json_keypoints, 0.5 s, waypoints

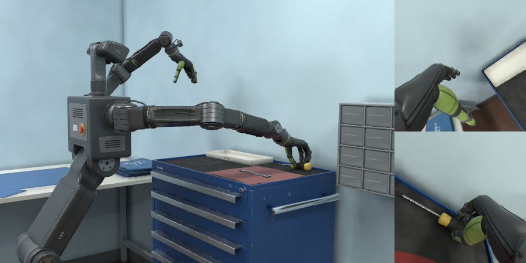R 722 -447 32, 34 -3 -94, 94 -4 34, 24, tips 16 26 124, 21 63 126, 3 66 126, -13 65 121, -28 61 109. L 525 125 378, 0 0 -100, -100 0 0, 96, tips 15 12 123, 21 -106 124, 4 -106 125, -13 -107 122, -28 -104 102. Base. Camera -670 -1723 343, 56 82 -10, 82 -57 0
{"right": {"points": [680.8, -443.1, 144.3, 701.3, -446.2, 24.1, 742.3, -447.8, 39.0], "thumb": [15.7, 25.7, 124.0], "index": [21.1, 63.3, 125.6], "middle": [3.5, 65.5, 125.7], "ring": [-12.9, 64.7, 121.4], "little": [-27.9, 60.9, 109.3]}, "left": {"points": [525.8, 125.2, 497.6, 467.4, 125.2, 377.8, 583.4, 125.4, 377.3], "thumb": [15.1, 12.0, 123.1], "index": [21.1, -105.6, 124.2], "middle": [4.0, -106.2, 125.3], "ring": [-12.5, -106.9, 121.5], "little": [-28.1, -104.4, 102.2]}, "base": [0.0, 0.0, 0.000]}

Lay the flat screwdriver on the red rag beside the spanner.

{"right": {"points": [617.5, -448.3, 184.3, 637.1, -450.0, 65.1, 664.7, -450.7, 73.1], "thumb": [16.2, 37.7, 121.2], "index": [20.7, 56.0, 123.6], "middle": [3.8, 60.9, 124.3], "ring": [-12.8, 62.7, 121.2], "little": [-27.9, 60.8, 109.3]}, "left": {"points": [525.0, 125.3, 498.1, 466.5, 125.1, 378.3, 582.5, 125.3, 377.8]}, "base": [-0.1, 0.0, 0.000]}
